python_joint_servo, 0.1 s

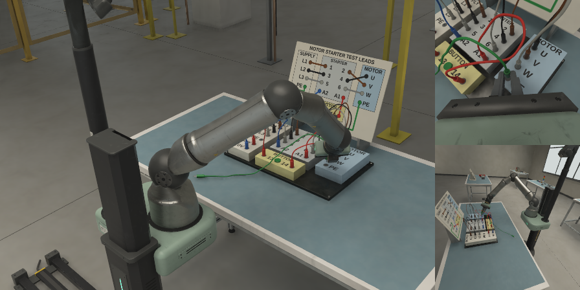R joints 58 52 41 101 29 27 -103, 619 -142 937, 50 49 -71, 70 -71 1, 12. Torso joints 565. Base. Camera -710 -1002 1888, 60 63 -49, 70 -71 -7
arm.servo_j([1.008, 0.902, 0.710, 1.758, 0.506, 0.471, -1.796])
arm.gripper.move(0.012)
torso.move(0.565)
base.move(0.000, 0.000, 0.000)

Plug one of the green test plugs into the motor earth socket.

arm.servo_j([1.002, 0.908, 0.702, 1.750, 0.500, 0.485, -1.793])
arm.gripper.move(0.000)
